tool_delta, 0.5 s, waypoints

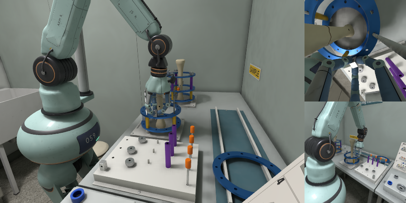R 1 257 618, -11 99 9, 24 11 -96, 14, tips 0 -17 146, 11 5 145, -14 8 145. Base. Camera 349, -2 33 94, 100 6 0

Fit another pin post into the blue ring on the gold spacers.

R500500501500500500518t500492501i509506502m493504501 B500500500
